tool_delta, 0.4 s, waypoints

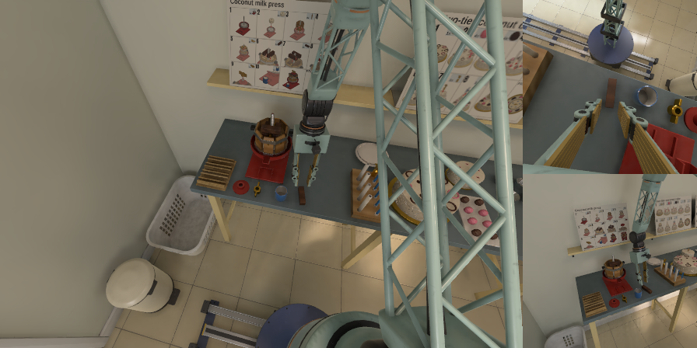R 176 773 535, -1 97 -24, -100 -1 2, 42. Base. Camera 844, 0 81 59, 100 0 0

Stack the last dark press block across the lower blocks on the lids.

R501500538502500499500 B500500500
